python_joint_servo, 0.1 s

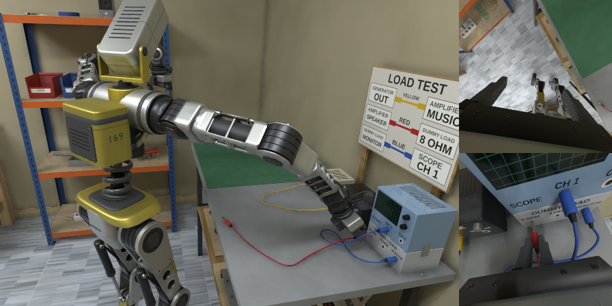R joints 41 92 -83 81 53 -21 66, 359 -679 42, 45 -40 -80, -66 -75 0, 14. L joints 116 58 -96 110 108 -100 53, 393 248 322, 0 0 -100, 0 -100 0, 110. Torso joints 466. Base. Camera -534 -800 630, 76 54 -37, 59 -81 3
right.servo_j([0.711, 1.610, -1.444, 1.412, 0.933, -0.370, 1.158])
right.gripper.move(0.014)
left.servo_j([2.021, 1.005, -1.676, 1.920, 1.894, -1.746, 0.932])
left.gripper.move(0.110)
torso.move(0.466)
base.move(0.000, 0.000, 0.000)

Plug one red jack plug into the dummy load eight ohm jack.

right.servo_j([0.715, 1.591, -1.434, 1.376, 0.979, -0.372, 1.102])
right.gripper.move(0.000)
